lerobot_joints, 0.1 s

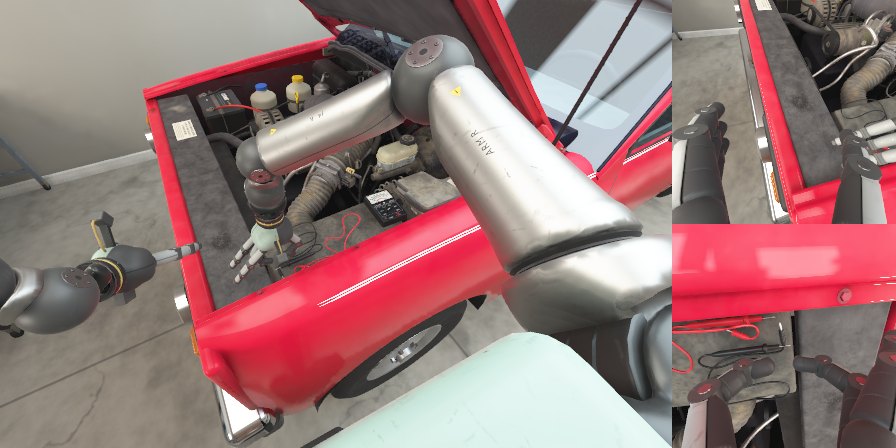R joints 104 15 -125 90 -56 14 73, 556 -71 1060, 0 6 -100, -4 100 6, 18, tips 0 -19 129, 23 103 129, 0 17 130, -23 103 129. L joints 113 49 -125 131 -38 -43 -129, 581 153 1190, 74 -20 -64, -25 -97 1, 126, tips 0 76 145, 23 -74 147, 0 -74 147, -23 -74 147. Torso joints 922. Base. Head -25 48. Camera 127 -32 1647, 60 -28 -74, -42 -91 0
{"right_j1.pos": 104.0, "right_j2.pos": 14.8, "right_j3.pos": -124.6, "right_j4.pos": 89.9, "right_j5.pos": -55.7, "right_j6.pos": 14.2, "right_j7.pos": 72.9, "right_grip.pos": 14, "right_thumb_x.pos": 0.0, "right_thumb_y.pos": -18.8, "right_thumb_z.pos": 129.0, "right_index_x.pos": 23.0, "right_index_y.pos": 102.9, "right_index_z.pos": 128.8, "right_middle_x.pos": 0.0, "right_middle_y.pos": 16.8, "right_middle_z.pos": 130.4, "right_ring_x.pos": -23.0, "right_ring_y.pos": 102.9, "right_ring_z.pos": 128.8, "left_j1.pos": 112.5, "left_j2.pos": 49.1, "left_j3.pos": -124.6, "left_j4.pos": 130.6, "left_j5.pos": -38.4, "left_j6.pos": -42.8, "left_j7.pos": -129.1, "left_grip.pos": 100, "left_thumb_x.pos": 0.0, "left_thumb_y.pos": 75.7, "left_thumb_z.pos": 144.9, "left_index_x.pos": 23.0, "left_index_y.pos": -74.0, "left_index_z.pos": 146.6, "left_middle_x.pos": 0.0, "left_middle_y.pos": -74.0, "left_middle_z.pos": 146.6, "left_ring_x.pos": -23.0, "left_ring_y.pos": -74.0, "left_ring_z.pos": 146.6, "t1.pos": 922.0, "forward.pos": 0.0, "left.pos": 0.0, "turn_left.pos": 0.0, "pan.pos": -25.0, "tilt.pos": 47.9}

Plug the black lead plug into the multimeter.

{"right_j1.pos": 101.6, "right_j2.pos": 15.2, "right_j3.pos": -124.4, "right_j4.pos": 89.8, "right_j5.pos": -54.8, "right_j6.pos": 11.7, "right_j7.pos": 75.6, "right_grip.pos": 14, "right_thumb_x.pos": 0.0, "right_thumb_y.pos": -18.6, "right_thumb_z.pos": 129.0, "right_index_x.pos": 23.0, "right_index_y.pos": 102.3, "right_index_z.pos": 129.0, "right_middle_x.pos": 0.0, "right_middle_y.pos": 17.5, "right_middle_z.pos": 130.5, "right_ring_x.pos": -23.0, "right_ring_y.pos": 102.3, "right_ring_z.pos": 129.0, "left_j1.pos": 112.5, "left_j2.pos": 49.1, "left_j3.pos": -124.6, "left_j4.pos": 130.5, "left_j5.pos": -38.4, "left_j6.pos": -42.8, "left_j7.pos": -129.1, "left_grip.pos": 100, "left_thumb_x.pos": 0.0, "left_thumb_y.pos": 75.7, "left_thumb_z.pos": 144.9, "left_index_x.pos": 23.0, "left_index_y.pos": -74.0, "left_index_z.pos": 146.6, "left_middle_x.pos": 0.0, "left_middle_y.pos": -74.0, "left_middle_z.pos": 146.6, "left_ring_x.pos": -23.0, "left_ring_y.pos": -74.0, "left_ring_z.pos": 146.6, "t1.pos": 922.0, "forward.pos": 0.0, "left.pos": 0.0, "turn_left.pos": 0.0, "pan.pos": -25.1, "tilt.pos": 47.9}
